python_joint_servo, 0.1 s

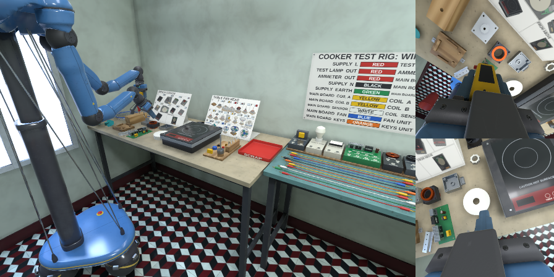R joints -28 3 106 -10 -75 20, 532 -18 197, 57 11 -82, 14 -99 -3, 0. L joints 12 32 80 -1 -112 33, 600 326 247, 0 1 -100, 70 -71 -1, 46. Torso joints 789. Base. Camera -65 -1375 612, 57 73 -38, 78 -63 -2
right.servo_j([-0.491, 0.051, 1.846, -0.181, -1.306, 0.356])
right.gripper.move(0.000)
left.servo_j([0.205, 0.559, 1.403, -0.009, -1.962, 0.568])
left.gripper.move(0.046)
torso.move(0.789)
base.move(0.000, 0.000, 0.000)

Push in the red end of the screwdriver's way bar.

right.servo_j([-0.621, 0.083, 1.746, -0.322, -1.138, 0.478])
left.servo_j([0.088, 0.552, 1.416, -0.008, -1.971, 0.806])
left.gripper.move(0.033)
